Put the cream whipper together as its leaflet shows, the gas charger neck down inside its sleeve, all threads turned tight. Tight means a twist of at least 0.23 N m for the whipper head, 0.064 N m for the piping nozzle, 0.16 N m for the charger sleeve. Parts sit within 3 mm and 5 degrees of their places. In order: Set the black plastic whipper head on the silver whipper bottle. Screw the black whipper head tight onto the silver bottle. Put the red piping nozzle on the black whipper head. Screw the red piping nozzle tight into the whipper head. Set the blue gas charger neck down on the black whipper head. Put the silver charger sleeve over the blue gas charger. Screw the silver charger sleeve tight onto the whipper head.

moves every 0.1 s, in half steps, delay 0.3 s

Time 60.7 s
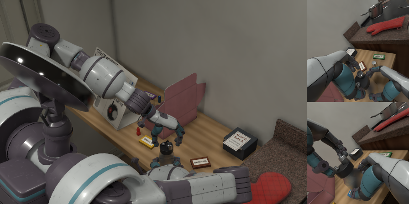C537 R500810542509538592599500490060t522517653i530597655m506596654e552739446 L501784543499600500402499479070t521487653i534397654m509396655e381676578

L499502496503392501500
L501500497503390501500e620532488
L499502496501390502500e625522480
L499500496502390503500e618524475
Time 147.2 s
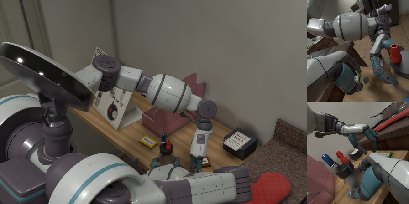C537 R500809542510538592599500490059t521516653i529596655m506596654e552739446 L532801524500600499517501599029t521467653i534418655m509418654e440705564

L478534507
L485538506e493516500
L491540504e501518497
L498534501e504518495
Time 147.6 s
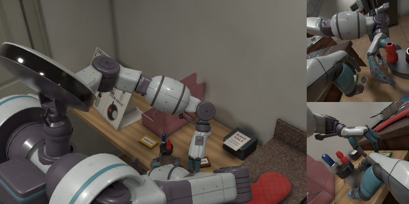C537 R500809542509538592599500490059t521516653i530596655m506596654e552739446 L530805524500600500517500598044t521474653i534410655m509409654e439707564

L500528500e505516494
L501518502500500500500e504510495
L500510500
L499506498
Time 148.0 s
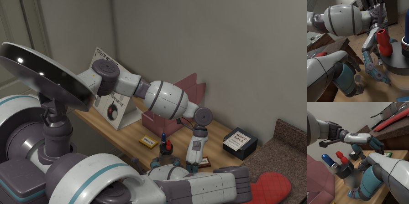C537 R500809541509538592599500490059t522516653i530596655m506596654e552739446 L528812525500600500517500599045t521475653i534409655m509409654e438711564

hold
hold
L500500500500502500500t501498500i500502500m500501500
Lt501494500i500505500m500505500
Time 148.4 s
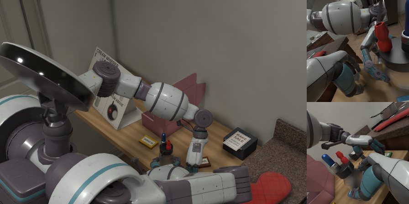C537 R500809542510538592599500490059t521516653i530596655m506596654e552739446 L528814525500600500517500599045t521475653i534409655m509409654e439712563

Lt500491500i500508500m500508500
Lt500489500i500510500m500510500
Lt500490500i500511500m500511500
Lt500492500i500505500m500506500
